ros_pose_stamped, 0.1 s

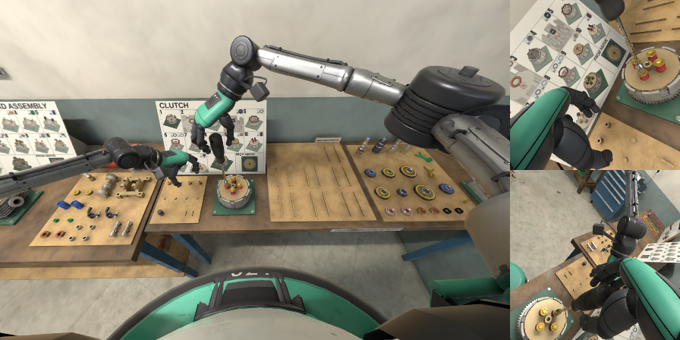R 428 79 274, 0 -1 -100, -35 94 -1, 45, tips 15 17 124, 21 77 125, 4 77 125, -13 78 122, -27 80 109. L 446 216 114, -2 0 -100, -80 60 1, 60, tips 15 -9 124, 23 -84 126, 6 -84 125, -10 -41 66, -21 -39 59. Base. Head -3 51. Camera 80 -5 595, 62 -3 -78, -5 -100 0
right_pose: {position: {x: 0.4282, y: 0.0790, z: 0.2738}, orientation: {x: 0.179, y: -0.984, z: 0.006, w: 0.001}}
right_gripper: {position: 0.0452}
right_thumb: {thumb_x: 0.0147, thumb_y: 0.0168, thumb_z: 0.1243}
right_index: {index_x: 0.0214, index_y: 0.0768, index_z: 0.1255}
right_middle: {middle_x: 0.0042, middle_y: 0.0773, middle_z: 0.1252}
right_ring: {ring_x: -0.0130, ring_y: 0.0778, ring_z: 0.1218}
right_little: {little_x: -0.0275, little_y: 0.0798, little_z: 0.1092}
left_pose: {position: {x: 0.4461, y: 0.2157, z: 0.1135}, orientation: {x: 0.447, y: -0.894, z: -0.002, w: 0.007}}
left_gripper: {position: 0.0600}
left_thumb: {thumb_x: 0.0149, thumb_y: -0.0092, thumb_z: 0.1244}
left_index: {index_x: 0.0232, index_y: -0.0843, index_z: 0.1258}
left_middle: {middle_x: 0.0064, middle_y: -0.0841, middle_z: 0.1250}
left_ring: {ring_x: -0.0096, ring_y: -0.0405, ring_z: 0.0656}
left_little: {little_x: -0.0215, little_y: -0.0386, little_z: 0.0594}
base: {forward: 0.0000, left: 0.0000, turn_left: 0.000}
head: {pan: -0.051, tilt: 0.888}

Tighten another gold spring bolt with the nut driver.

right_pose: {position: {x: 0.4290, y: 0.0803, z: 0.2745}, orientation: {x: 0.406, y: -0.914, z: 0.003, w: 0.001}}
right_gripper: {position: 0.0443}
right_thumb: {thumb_x: 0.0147, thumb_y: 0.0192, thumb_z: 0.1243}
right_index: {index_x: 0.0214, index_y: 0.0749, index_z: 0.1254}
right_middle: {middle_x: 0.0042, middle_y: 0.0759, middle_z: 0.1252}
right_ring: {ring_x: -0.0130, ring_y: 0.0759, ring_z: 0.1218}
right_little: {little_x: -0.0275, little_y: 0.0783, little_z: 0.1092}
left_pose: {position: {x: 0.4460, y: 0.2160, z: 0.1135}, orientation: {x: 0.447, y: -0.894, z: -0.002, w: 0.008}}
left_gripper: {position: 0.0601}
left_thumb: {thumb_x: 0.0150, thumb_y: -0.0088, thumb_z: 0.1243}
left_index: {index_x: 0.0232, index_y: -0.0844, index_z: 0.1257}
left_middle: {middle_x: 0.0064, middle_y: -0.0839, middle_z: 0.1251}
left_ring: {ring_x: -0.0096, ring_y: -0.0403, ring_z: 0.0658}
left_little: {little_x: -0.0214, little_y: -0.0391, little_z: 0.0592}
base: {forward: 0.0001, left: 0.0001, turn_left: 0.000}
head: {pan: -0.053, tilt: 0.886}
